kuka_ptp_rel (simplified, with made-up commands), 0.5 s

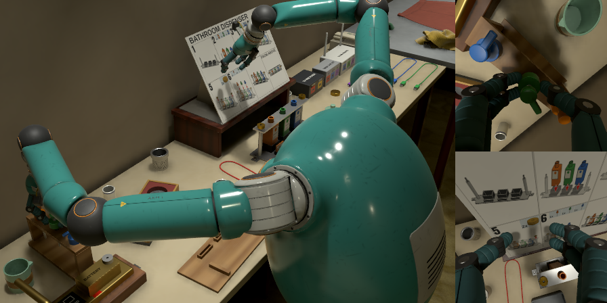R joints 138 92 -115 110 -98 63 -30, 560 -373 303, 55 -14 -82, -23 -97 0, 50, tips 0 -34 146, 12 33 147, -12 33 147. L joints 80 57 -47 66 -103 97 60, 601 337 128, 1 -1 -100, 80 60 1, 22, tips 0 19 145, 12 -20 147, -12 -19 146. Torso joints 450. Base. Camera -328 882 969, 49 -68 -54, -81 -59 0

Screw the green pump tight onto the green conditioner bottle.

R: GRIP(50.1)
L: PTP_REL {A1 7.29, A2 1.78, A3 1.02, A4 -0.84, A5 2.42, A6 7.60, A7 0.09}
L: GRIP(7.2)
